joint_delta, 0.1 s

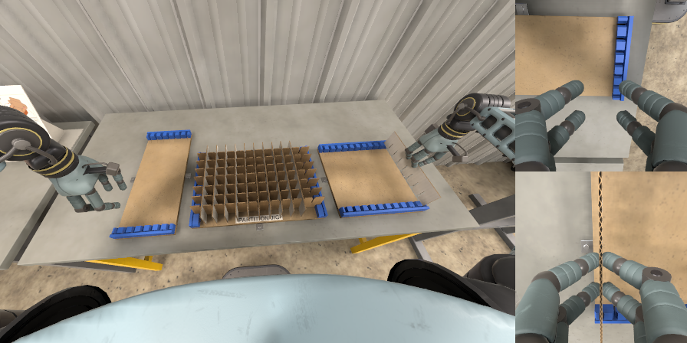R joints 65 73 -72 61 -93 81 76, 455 -588 87, 0 0 -100, -1 100 0, 0, tips 18 -7 130, 19 7 131, -19 7 131, -19 -7 131. L joints 84 95 -82 131 -89 91 -143, 340 355 182, 0 0 -100, -100 -2 0, 34, tips 19 25 131, 19 -25 131, -19 -25 131, -19 25 131. Torso joints 739. Base. Head -4 57. Camera 123 -6 594, 54 -4 -84, -7 -100 0

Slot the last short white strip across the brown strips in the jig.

R537532519585489562554500t500511495i500482490m500483490r500518490 Lt500500500i500500500m500500500r500500500 B500500500
